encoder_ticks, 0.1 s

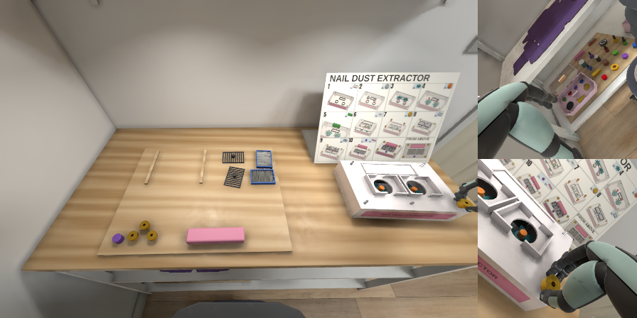R joints 95 122 -116 100 119 -27 -4, 395 -590 883, 0 0 -100, 100 -9 0, 17, tips 13 24 104, 20 53 106, 6 55 106. L joints -37 25 -17 82 39 9 -22, 70 331 469, 0 0 -100, -100 0 0, 81, tips 13 10 103, 18 -89 104, 3 -89 105. Torso joints 192. Base. Head 0 38. Camera 174 0 1308, 66 0 -75, 0 -100 0
3123,3433,726,3191,3405,1740,2004,17,13,24,104,20,53,106,6,55,106,1624,2331,1857,2984,2495,2147,1796,81,13,10,103,18,-89,104,3,-89,105,192,0,0,2048,2048,2480

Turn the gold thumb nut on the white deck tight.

3014,3433,830,3265,3025,1727,2552,2,14,36,101,18,45,103,5,47,103,1624,2332,1857,2984,2495,2148,1796,81,13,10,103,18,-89,104,3,-89,105,192,0,0,2048,2048,2480
